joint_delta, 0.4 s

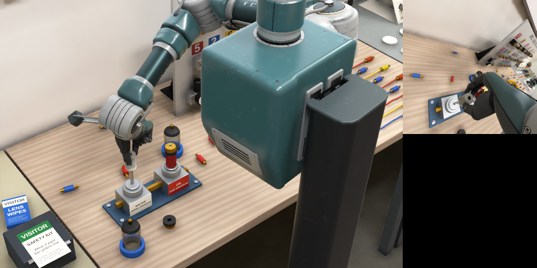R joints 80 5 -115 104 -122 102 -24, 422 39 170, 0 -1 -100, 64 -77 0, 19, tips 15 29 124, 24 63 125, 6 63 125, -10 42 56, -22 42 51. Torso joints 858. Base. Camera -480 708 1136, 55 -55 -63, -71 -71 1

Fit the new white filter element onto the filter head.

R467488471459470470502485t501517495i499492498m499492496r499500501l500500500 B500500500
